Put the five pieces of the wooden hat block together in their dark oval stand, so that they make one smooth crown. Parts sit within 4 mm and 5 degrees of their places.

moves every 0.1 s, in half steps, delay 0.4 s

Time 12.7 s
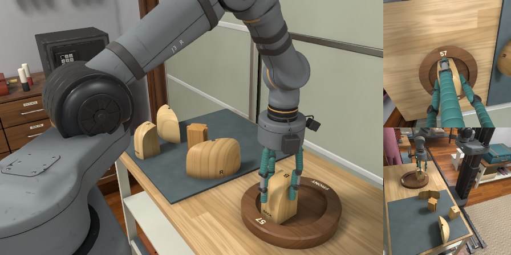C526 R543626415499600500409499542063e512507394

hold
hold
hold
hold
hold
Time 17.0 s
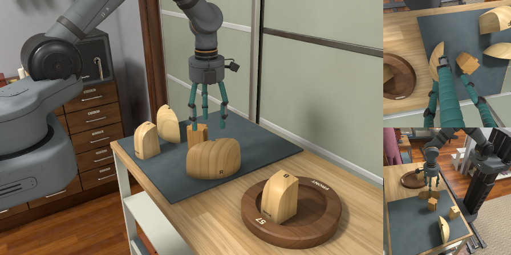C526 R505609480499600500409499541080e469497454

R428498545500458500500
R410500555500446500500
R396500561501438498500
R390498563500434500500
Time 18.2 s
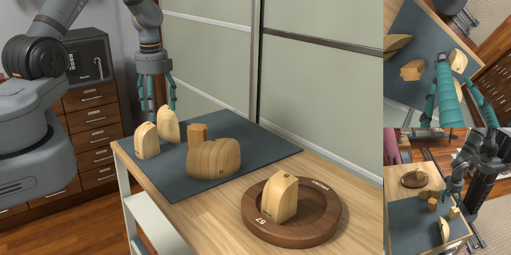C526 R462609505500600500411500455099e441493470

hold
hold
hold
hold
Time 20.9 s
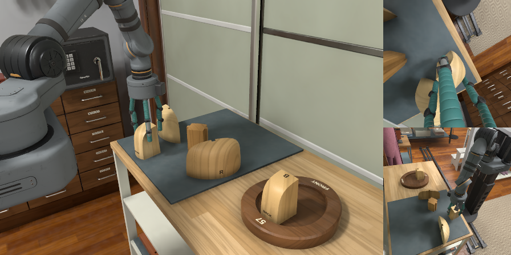C526 R455630509500600500424500435077e441506481

R500500500500500500460
hold
hold
hold
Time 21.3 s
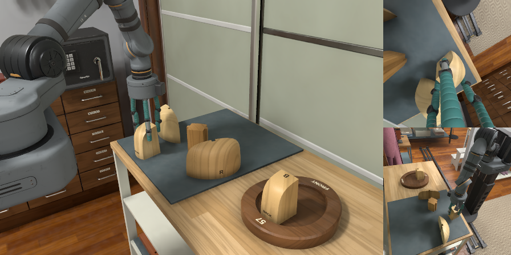C526 R455630509500600500424500435063e441506481

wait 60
R500476500500492500500
R500450500500486500500
R500420500500478500500
R500402500499472502500
R500386500499468502500
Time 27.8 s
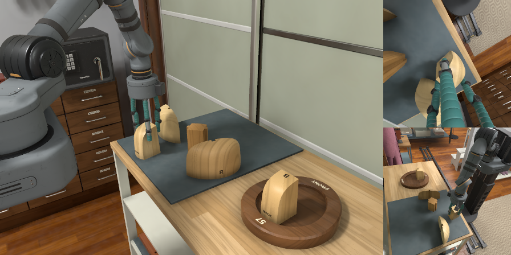C526 R455630509500600500424500435063e441506481

R503380499499466502500
R519386487500458500500
R541402475500448500500
R570440456499440502500
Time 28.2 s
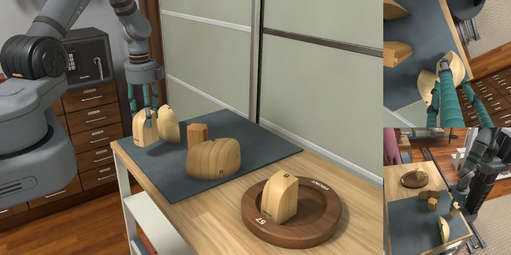C526 R455614509500600500435501424063e438496474

R594478443499438502500
R606504435499438502500
R607510434500438500500
R602512434500438500500
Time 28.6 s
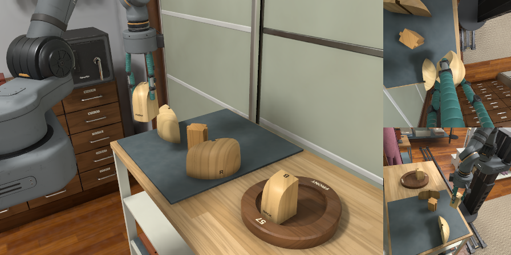C526 R459591507501600501461501408063e437484462

R602512434501438498500
R605512433501440498500
R605512433500440500500
R605512433498440499500
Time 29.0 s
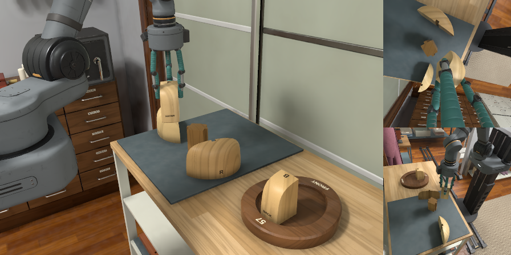C526 R480589494500600500507500400063e451483454

R602512434501438498500
R602512434501438498500
R602512434501438498500
R604512434501440498500
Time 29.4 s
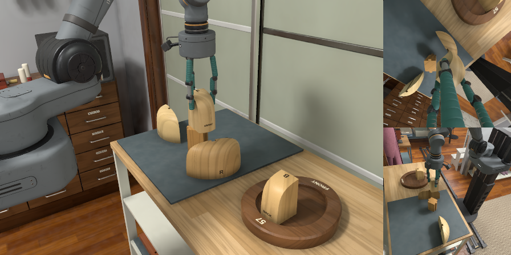C526 R502592479499600500550501413063e467485446

R604512434501440498500
R602512434501438498500
R602512434501438498500
R604512434502438496500
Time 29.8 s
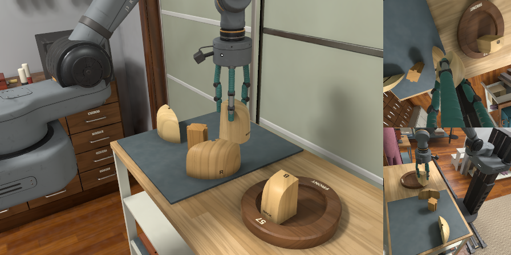C526 R524595465499600500583501445063e483490438

R602516434502438496500
R593528436502436496500
R575544440502438496500
R542562454502444496500
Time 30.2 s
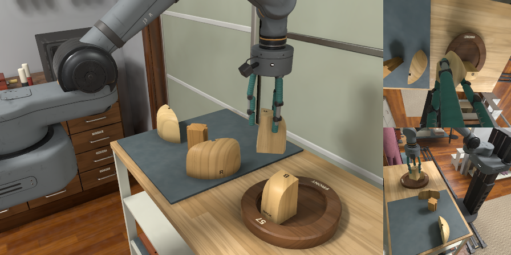C526 R547598451499600499599501487063e499500428

R511572468500454496500
R493562483499466497500
R488542492501478498500
R492520498
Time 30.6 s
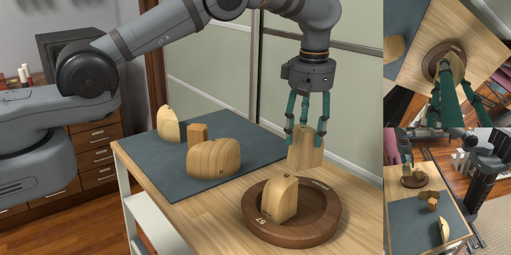C526 R566604437499600500594501533063e513516419

R498506499500498500500
R500498500
hold
hold
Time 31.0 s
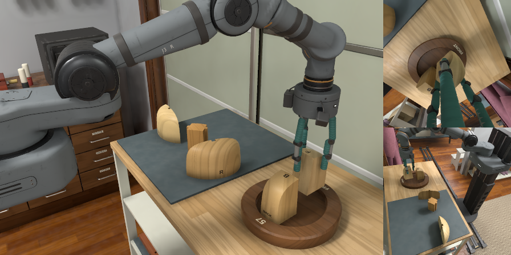C526 R566618432500600500582500557063e515520416

hold
hold
hold
hold
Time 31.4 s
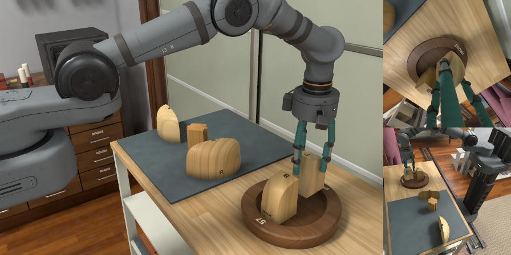C526 R566618432500600500582500558063e515521416

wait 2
R500510500
R503520499
R503524499
R503520499500502500500
R500516500
R500514500
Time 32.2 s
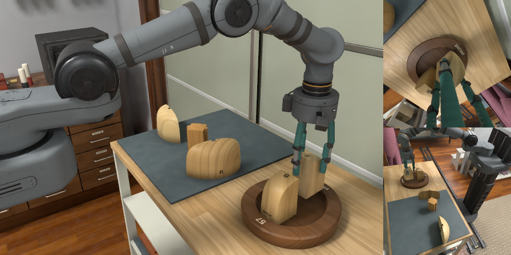C526 R566620432499600500582500558063e515521416

R500514500
R500512500
R500508500
hold
